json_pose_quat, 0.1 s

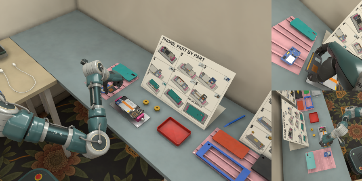R 577 -176 897, 2 0 -100, 100 -9 2, 66, tips 15 5 125, 24 86 126, 6 86 125, -10 43 56, -22 42 51. Base. Camera -52 -857 1798, 54 46 -71, 65 -76 0
{"arm": {"position": [0.577, -0.176, 0.897], "rotation": [0.008, 0.738, 0.675, 0.007], "gripper": 0.066, "thumb": [0.015, 0.005, 0.125], "index": [0.024, 0.086, 0.126], "middle": [0.006, 0.086, 0.125], "ring": [-0.010, 0.043, 0.056], "little": [-0.022, 0.042, 0.051]}, "base": [0.000, 0.000, 0.000]}

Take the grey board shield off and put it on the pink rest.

{"arm": {"position": [0.584, -0.119, 0.891], "rotation": [0.012, 0.738, 0.675, 0.011], "gripper": 0.050, "thumb": [0.015, 0.012, 0.125], "index": [0.023, 0.083, 0.126], "middle": [0.006, 0.082, 0.124], "ring": [-0.010, 0.043, 0.057], "little": [-0.021, 0.041, 0.051]}}
